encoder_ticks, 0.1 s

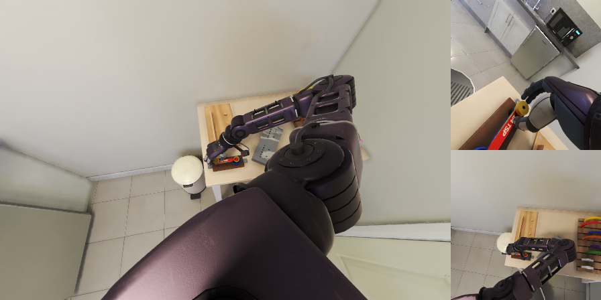R joints 44 73 -87 120 73 -28 -26, 324 -185 44, 0 0 -100, 36 93 0, 34, tips 13 16 104, 20 62 105, 5 62 105, -8 34 55, -18 33 50. Torso joints 784. Base. Head -40 62. Camera 99 -45 628, 36 -30 -88, -65 -76 0
2553,2881,1060,3418,2876,1728,1749,34,13,16,104,20,62,105,5,62,105,-8,34,55,-18,33,50,784,0,0,2048,1589,2750

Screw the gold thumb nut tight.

2568,2900,1071,3445,2887,1708,1756,49,13,8,104,20,70,105,5,70,105,-8,34,56,-18,33,49,784,0,0,2048,1590,2750
